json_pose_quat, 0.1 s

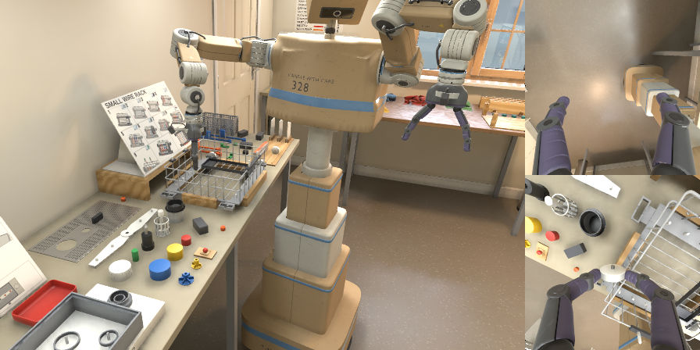R 416 -310 180, 8 6 -100, -81 -57 -10, 32, tips 0 -24 146, 0 24 146. L 369 421 397, 0 0 -100, 0 -100 0, 126, tips 0 75 146, 0 -74 147. Base. Camera 1398 430 725, -81 -40 -43, -45 89 3
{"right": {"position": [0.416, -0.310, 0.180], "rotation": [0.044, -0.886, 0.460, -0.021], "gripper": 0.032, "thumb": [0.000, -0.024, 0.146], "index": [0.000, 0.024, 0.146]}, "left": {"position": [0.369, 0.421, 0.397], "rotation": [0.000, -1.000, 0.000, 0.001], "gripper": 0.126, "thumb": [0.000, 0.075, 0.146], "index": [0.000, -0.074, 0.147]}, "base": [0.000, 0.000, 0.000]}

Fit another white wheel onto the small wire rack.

{"right": {"position": [0.426, -0.316, 0.174], "rotation": [0.040, -0.904, 0.425, -0.019], "gripper": 0.018, "thumb": [0.000, -0.014, 0.143], "index": [0.000, 0.010, 0.142]}, "left": {"position": [0.370, 0.421, 0.397]}}
